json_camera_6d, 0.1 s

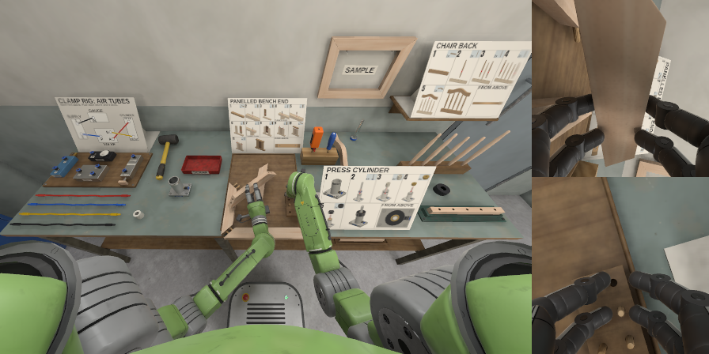R 144 80 832, 11 22 97, 96 22 -16, 16, tips 19 -16 147, 18 16 146, -18 16 147, -18 -16 146. L -57 55 796, -20 -74 64, -18 -62 -77, 37, tips 19 26 145, 18 -27 146, -18 -23 146, -18 22 145. Base. Head 0 54. Camera 779, 0 -59 -81
{"right": {"position": [0.144, 0.080, 0.832], "rotation": [0.245, -0.951, 0.186, 0.964, 0.218, -0.155], "gripper": 0.016, "thumb": [0.019, -0.016, 0.147], "index": [0.018, 0.016, 0.146], "middle": [-0.018, 0.016, 0.147], "ring": [-0.018, -0.016, 0.146]}, "left": {"position": [-0.057, 0.055, 0.796], "rotation": [-0.964, 0.267, 0.015, -0.183, -0.617, -0.765], "gripper": 0.037, "thumb": [0.019, 0.026, 0.145], "index": [0.018, -0.027, 0.146], "middle": [-0.018, -0.023, 0.146], "ring": [-0.018, 0.022, 0.145]}, "base": [0.000, 0.000, 0.000], "head": [0.001, 0.944]}

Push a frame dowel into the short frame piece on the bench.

{"right": {"position": [0.144, 0.084, 0.838], "rotation": [0.245, -0.952, 0.185, 0.964, 0.218, -0.155], "gripper": 0.016, "thumb": [0.019, -0.016, 0.147], "index": [0.018, 0.016, 0.146], "middle": [-0.018, 0.016, 0.146], "ring": [-0.018, -0.016, 0.146]}, "left": {"position": [-0.057, 0.055, 0.796], "rotation": [-0.964, 0.267, 0.015, -0.182, -0.617, -0.766], "gripper": 0.022, "thumb": [0.018, -0.009, 0.129], "index": [0.018, 0.022, 0.117], "middle": [-0.018, 0.020, 0.120], "ring": [-0.018, -0.019, 0.121]}, "base": [0.000, 0.000, 0.000], "head": [0.002, 0.943]}
